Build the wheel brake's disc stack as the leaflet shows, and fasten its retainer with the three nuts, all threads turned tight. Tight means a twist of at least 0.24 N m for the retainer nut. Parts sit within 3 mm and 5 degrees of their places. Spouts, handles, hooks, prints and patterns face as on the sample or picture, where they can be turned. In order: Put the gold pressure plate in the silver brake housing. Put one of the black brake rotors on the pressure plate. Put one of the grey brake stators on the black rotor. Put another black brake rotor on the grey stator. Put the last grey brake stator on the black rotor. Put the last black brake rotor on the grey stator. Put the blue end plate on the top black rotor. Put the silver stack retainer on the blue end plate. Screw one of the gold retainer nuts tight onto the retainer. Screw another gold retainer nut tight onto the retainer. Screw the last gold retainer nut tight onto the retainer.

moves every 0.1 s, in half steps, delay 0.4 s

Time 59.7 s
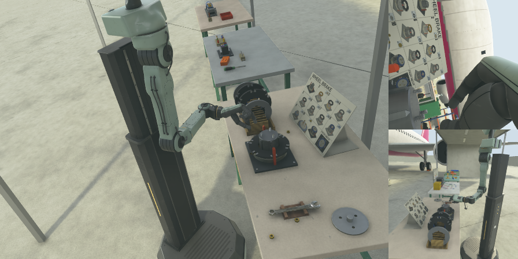C534 R536737598555555437582453531011t519535649i521577650m508553589r487548580e440709546

R498500499
hold
R504496508499500504500
R514478529496494517500
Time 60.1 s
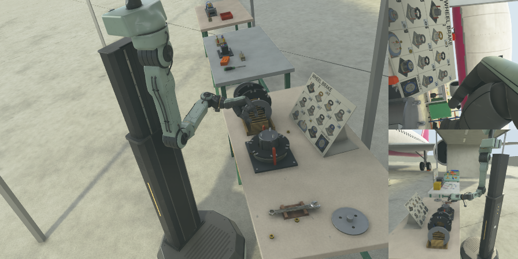C534 R538734601552557437585460534011t519535649i521577650m508553589r487548580e441709548

R520462551493488527500
R521460564491484530500
R518468572492480529500
R510478583494478525500
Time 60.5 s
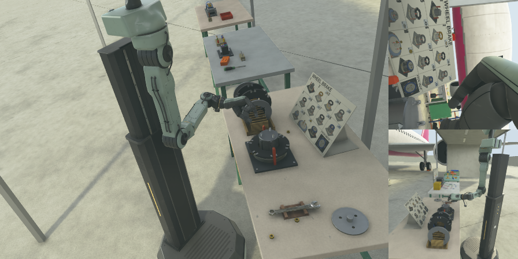C534 R538733603551558437586463535011t519535649i521577650m508553589r487548580e443710551

R503488593495476524500
R500494600498474520500
R499496605499472519500
R498498606499470519500
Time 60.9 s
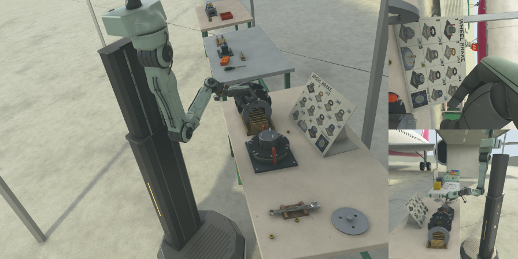C534 R542726615546564439587482546011t519535649i521577650m508553589r487548580e448709560

R498500604500470517500
R498500604501468513500
R498500604502466511500
R496500603502466511500
